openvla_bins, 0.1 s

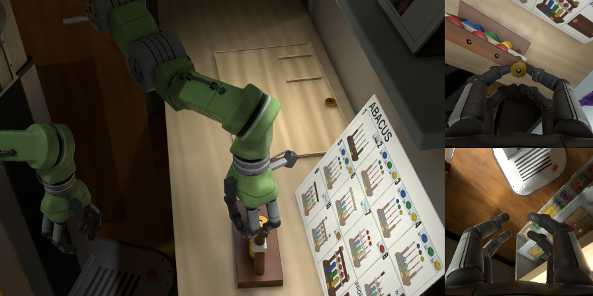R -302 184 1229, 4 75 66, 69 -50 52, 30, tips 18 -23 146, 18 23 147, -18 23 147, -18 -23 147. L 52 139 1061, 4 75 66, 49 56 -67, 21, tips 18 18 147, 18 -19 147, -18 -9 143, -18 7 143. Base. Camera 982, -4 -75 -66

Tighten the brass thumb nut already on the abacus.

128 128 128 128 128 128 61 128 128 128 128 128 128 128 128 128 128 128 128 127 126 129 129 154 150 13 128 128 128 128 128 128 128 128 128 128 128 128 128 128 128
